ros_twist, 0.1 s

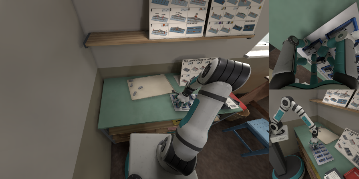R 480 -235 30, -5 6 -100, 3 -100 -7, 42, tips 0 -31 145, 25 -8 108, 16 23 146, -17 22 148, -25 -9 108. Base. Camera 19 186 794, 64 1 -77, 1 -100 0

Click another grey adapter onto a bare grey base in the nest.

twist: {linear: {x: 0.000, y: 0.000, z: 0.000}, angular: {x: 0.00, y: 0.00, z: 0.00}}
gripper: {position: 0.037}
thumb: {thumb_x: 0.000, thumb_y: 0.000, thumb_z: 0.000}
index: {index_x: 0.000, index_y: 0.000, index_z: 0.000}
middle: {middle_x: -0.006, middle_y: -0.012, middle_z: -0.009}
ring: {ring_x: 0.000, ring_y: 0.000, ring_z: 0.000}
little: {little_x: 0.000, little_y: 0.000, little_z: 0.000}
cmd_vel: {linear: {x: 0.000, y: 0.000}, angular: {z: 0.00}}
